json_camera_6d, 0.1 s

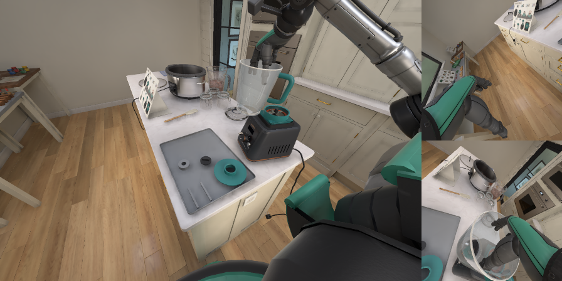R 163 -223 481, -1 75 66, -14 -66 74, 90, tips 15 -2 126, 23 106 124, 7 100 127, -10 40 66, -21 39 60. L -554 76 146, -1 76 65, 50 57 -65, 96, tips 15 12 123, 21 -106 124, 4 -106 125, -13 -107 122, -28 -104 102. Base. Head -30 40. Camera 534, 1 -76 -66
{"right": {"position": [0.163, -0.223, 0.481], "rotation": [-0.990, 0.081, -0.114, -0.139, -0.656, 0.742], "gripper": 0.090, "thumb": [0.015, -0.002, 0.126], "index": [0.023, 0.106, 0.124], "middle": [0.007, 0.100, 0.127], "ring": [-0.010, 0.040, 0.066], "little": [-0.021, 0.039, 0.060]}, "left": {"position": [-0.554, 0.076, 0.146], "rotation": [0.866, -0.322, 0.383, 0.500, 0.570, -0.652], "gripper": 0.096, "thumb": [0.015, 0.012, 0.123], "index": [0.021, -0.106, 0.124], "middle": [0.004, -0.106, 0.125], "ring": [-0.013, -0.107, 0.122], "little": [-0.028, -0.104, 0.102]}, "base": [0.000, 0.000, 0.000], "head": [-0.524, 0.698]}

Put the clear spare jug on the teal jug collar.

{"right": {"position": [0.212, -0.237, 0.489], "rotation": [-1.000, -0.004, -0.003, 0.000, -0.661, 0.751], "gripper": 0.096, "thumb": [0.020, -0.043, 0.106], "index": [0.023, 0.105, 0.125], "middle": [0.005, 0.134, 0.113], "ring": [-0.010, 0.040, 0.065], "little": [-0.021, 0.039, 0.060]}, "left": {"position": [-0.554, 0.077, 0.146], "rotation": [0.866, -0.322, 0.383, 0.500, 0.570, -0.651], "gripper": 0.096, "thumb": [0.015, 0.012, 0.123], "index": [0.021, -0.106, 0.124], "middle": [0.004, -0.106, 0.125], "ring": [-0.013, -0.107, 0.122], "little": [-0.028, -0.104, 0.102]}, "base": [0.000, 0.000, 0.000], "head": [-0.523, 0.698]}
